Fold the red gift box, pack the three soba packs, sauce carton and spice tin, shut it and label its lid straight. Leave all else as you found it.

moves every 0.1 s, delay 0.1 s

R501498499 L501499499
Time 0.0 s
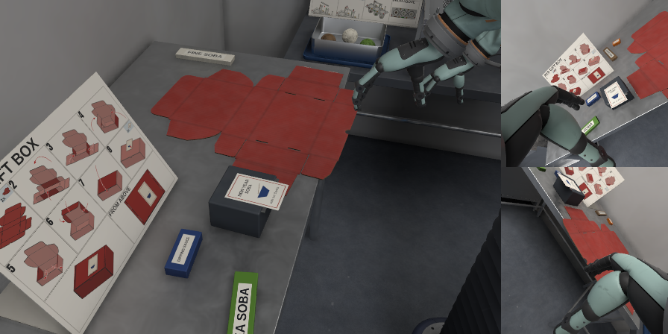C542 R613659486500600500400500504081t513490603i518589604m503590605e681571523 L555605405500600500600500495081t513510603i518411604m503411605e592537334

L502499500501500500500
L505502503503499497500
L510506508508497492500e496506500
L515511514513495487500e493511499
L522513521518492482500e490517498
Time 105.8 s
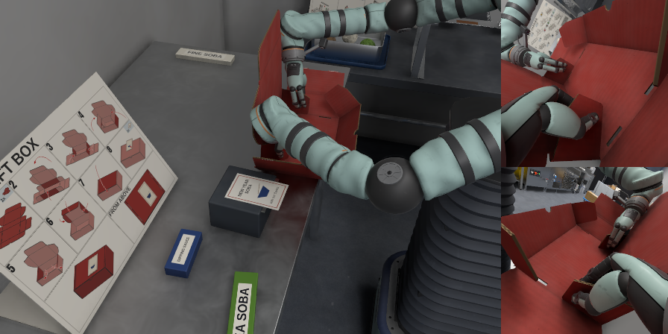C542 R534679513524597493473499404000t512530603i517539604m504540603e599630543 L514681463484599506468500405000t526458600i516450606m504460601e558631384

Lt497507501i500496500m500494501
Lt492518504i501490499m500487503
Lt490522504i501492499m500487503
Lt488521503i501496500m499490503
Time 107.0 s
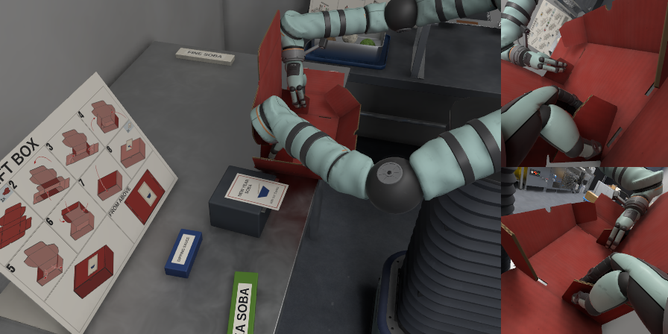C542 R534679513524597493473499404000t513530603i517539604m504540603e599630543 L514680463484599505470500405040t508490604i518437605m503438605e558630383

L507471489499495497500t503518498i500483500m500483500
L511467486500493497500t503515500i500483500m500482500
L516465481502490499500t503511500i500485499m500483500
L521465477504486500500i500490499
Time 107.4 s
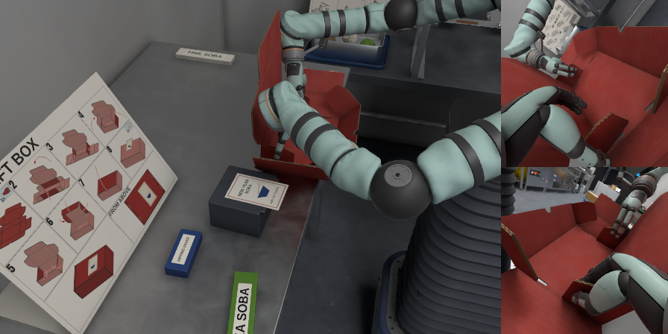C542 R534679513524597492473499404000t513530603i517539604m504540603e599630543 L519666456486599504481501402081t512509604i518415605m503415606e558624372

L525466474506484501500
L526467474506484501500
L521473477507485499500
L514483481508486496500
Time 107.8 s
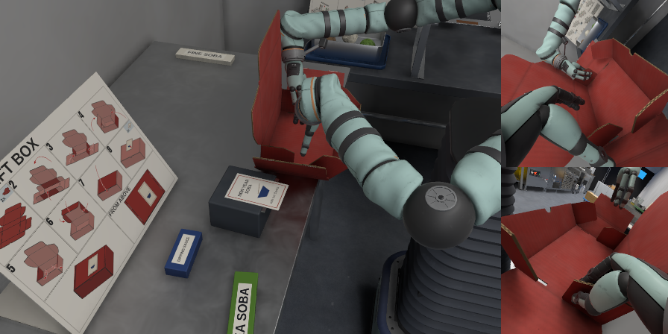C542 R534679513525597492473499404000t512530603i517539604m504540603e599629543 L529653446483598509505510401081t513510603i518412605m503410605e566617353

L509492485510487494500
L505497487510487493500
L504499487510488492500
L504500488510488492500
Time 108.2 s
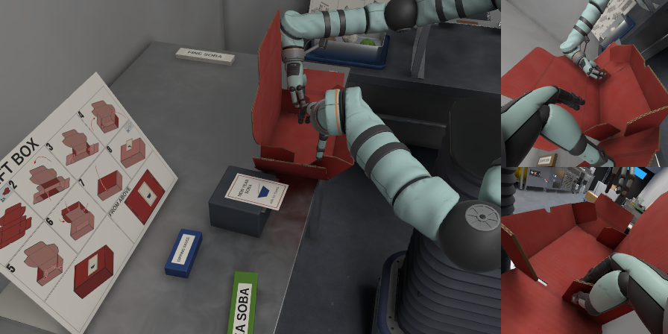C542 R534679513525597492473499404000t512530603i517539604m504540603e599629543 L532651440490597521526523406081t513511603i518412605m503410605e574616343

L503500488511488493500
L503500489511488493500
L504500488510488493500
L505500489510488493500
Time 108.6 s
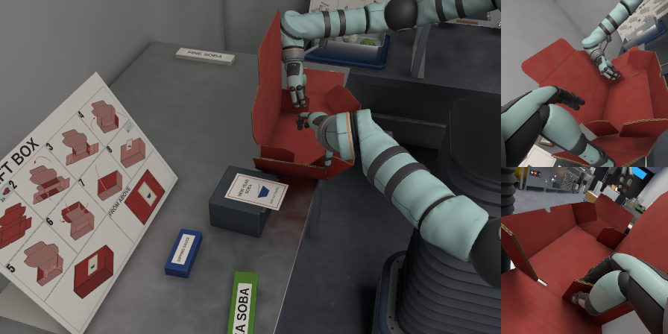C542 R534679513525597492473499404000t512530603i517539604m504540603e599629543 L533651435495593536545534418081t513511603i518412605m503410605e582616337

L504500489510488493500
L504500489510489492500
L504500488510489492500
L504500488510488493500
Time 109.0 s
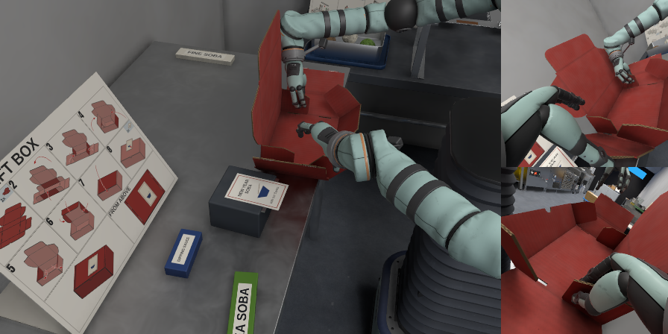C542 R534679513525597492473499404000t512530603i517539604m504540603e599629543 L535651430498587549563539433081t513511603i518412605m503410605e589615331

L504500489510487493500
L505501489511488493500
L505501489511488493500
L505501489510488493500
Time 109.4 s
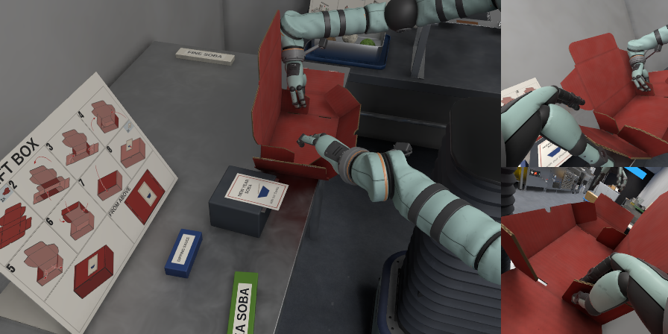C542 R534679513525597492473499404000t512530603i517539604m504540603e599629543 L536651425497578562578541453081t513511603i518412605m503410605e599620328

L504500489510488493500
L504500489510488493500
L505501489510488493500
L505501490510488493500
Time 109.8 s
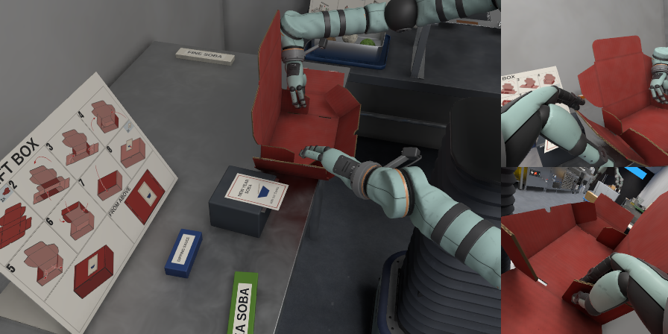C542 R534679513525597492473499404000t512530603i517539604m504540603e599629543 L538652420492568573589537475081t513511603i518412605m503410605e612630328

L503500493507491495500
hold
hold
L501499501
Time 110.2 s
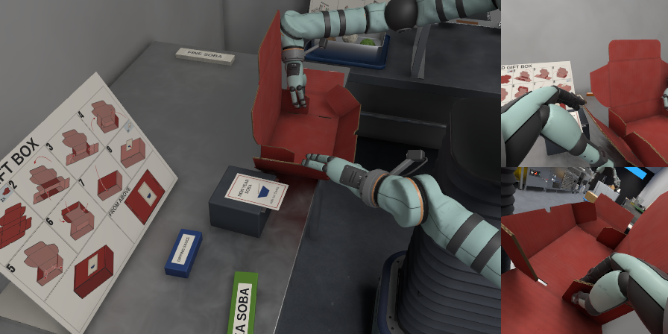C542 R534679513525597492473499404000t512530603i517539604m504540603e598629543 L538652418489564576593534484081t513511603i518412605m503410605e617635329

hold
hold
Ri498478485m501490494 L502498501
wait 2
R502504500 L502509501500500501500
